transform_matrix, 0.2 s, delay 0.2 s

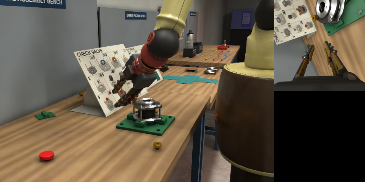R 552 117 143, 51 -53 -68, -43 53 -73, 40. Base. Camera 423 967 390, 8 -96 -26, -100 -8 0
matrix: -0.746 -0.429 0.509 0.552 -0.665 0.525 -0.532 0.117 -0.039 -0.735 -0.677 0.143; gripper: 0.040
base: 0.000 0.000 0.000

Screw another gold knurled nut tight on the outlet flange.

matrix: -0.229 -0.817 0.530 0.529 -0.883 -0.054 -0.466 0.159 0.409 -0.574 -0.709 0.129; gripper: 0.046
